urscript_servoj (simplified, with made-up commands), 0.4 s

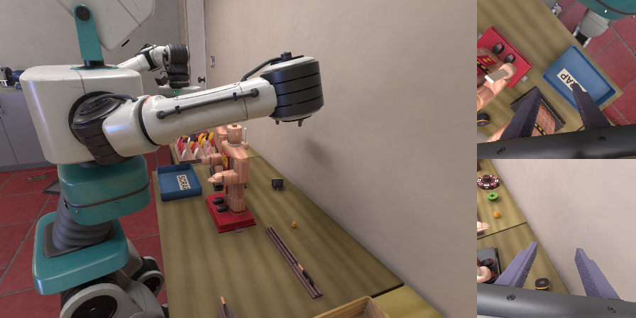R joints 110 40 -107 94 -89 37 18, 643 -83 278, 59 49 -64, 64 -77 0, 68. L joints 109 29 -85 124 -69 93 -44, 304 76 237, 0 0 -100, -65 76 0, 57. Torso joints 338. Base. Camera -1 -704 518, 52 75 -41, 83 -56 1
right: servoj([1.9173, 0.7040, -1.8596, 1.6324, -1.5527, 0.6500, 0.3165])
right: rq_move(119)
left: servoj([1.8999, 0.5142, -1.4805, 2.1605, -1.1961, 1.6161, -0.7687])
left: rq_move(142)
set_torso([0.338])
set_base([0.000, 0.000, 0.0000])

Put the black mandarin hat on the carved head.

right: servoj([1.4973, 0.8565, -1.5639, 1.6352, -1.1931, 0.4024, -0.4681])
left: servoj([1.9038, 0.5130, -1.4775, 2.1577, -1.1908, 1.6199, -0.7690])
set_torso([0.336])
